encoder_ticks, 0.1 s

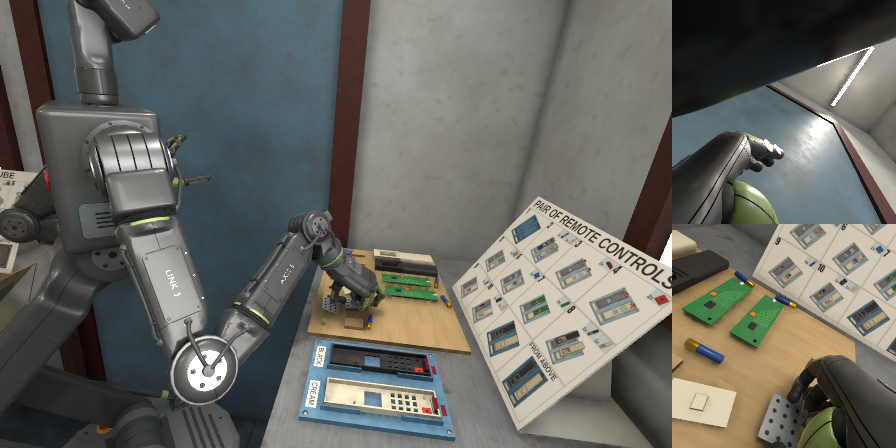R joints 4 33 -2 127 11 -97 58, 424 -326 14, 11 13 -98, 76 -65 0, 24, tips 16 19 107, 16 74 108, 6 44 69, -9 41 62, -21 40 56. L joints -45 16 -17 138 6 66 -5, 217 148 264, 84 -24 49, 44 -24 -86, 96, tips 15 12 123, 21 -106 124, 4 -106 125, -13 -107 122, -28 -104 102. Torso joints 361. Base. Camera -18 -821 435, 56 76 -33, 81 -58 8
2097,2420,2023,3497,2170,943,2710,24,16,19,107,16,74,108,6,44,69,-9,41,62,-21,40,56,1538,2226,1850,3624,2115,2794,1994,96,15,12,123,21,-106,124,4,-106,125,-13,-107,122,-28,-104,102,361,0,0,2048

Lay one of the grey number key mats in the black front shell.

2101,2421,2024,3499,2173,937,2709,21,16,22,106,17,71,107,6,44,68,-10,41,61,-21,40,55,1538,2226,1850,3624,2115,2794,1994,96,15,12,123,21,-106,124,4,-106,125,-13,-107,122,-28,-104,102,361,0,0,2048
